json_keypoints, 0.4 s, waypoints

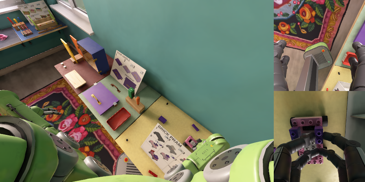R 234 -416 73, 0 1 -100, -70 71 0, 9, tips 18 -13 145, 18 12 145, -18 4 143, -18 -5 143. L 269 551 328, 0 0 -100, 90 -44 0, 126, tips 18 74 147, 18 -74 147, -18 -74 147, -18 74 147. Base. Camera 103 7 956, 56 4 -82, 8 -100 0
{"right": {"points": [233.6, -416.6, 193.2, 244.2, -425.9, 73.2, 224.0, -405.3, 73.3], "thumb": [18.3, -12.6, 144.9], "index": [18.4, 12.3, 145.1], "middle": [-18.4, 4.0, 143.5], "ring": [-18.4, -5.5, 143.2]}, "left": {"points": [268.9, 551.1, 447.8, 334.4, 518.7, 327.8, 203.3, 583.0, 327.7], "thumb": [18.4, 74.0, 146.6], "index": [18.4, -74.1, 146.5], "middle": [-18.4, -74.1, 146.5], "ring": [-18.4, 74.1, 146.5]}, "base": [0.0, 0.0, 0.000]}

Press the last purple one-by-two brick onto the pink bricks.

{"right": {"points": [233.2, -415.8, 187.4, 240.4, -421.2, 67.4, 226.4, -406.9, 67.5], "thumb": [18.2, 11.4, 132.9], "index": [18.4, -23.7, 122.0], "middle": [-18.4, -26.0, 122.5], "ring": [-18.4, 24.6, 123.2]}, "left": {"points": [268.9, 551.1, 447.7, 334.4, 518.7, 327.7, 203.3, 583.1, 327.7]}, "base": [0.0, -0.1, 0.000]}
